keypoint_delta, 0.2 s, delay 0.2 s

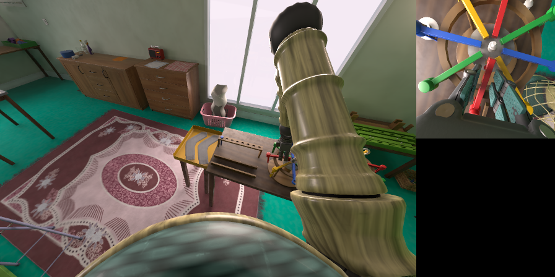R 474 715 534, 23 97 -7, -37 2 -93, 28. Base. Head -8 46. Camera 871, 0 72 69, 100 0 0

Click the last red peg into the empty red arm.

R500499500490501474511500526 B500500500 E501500
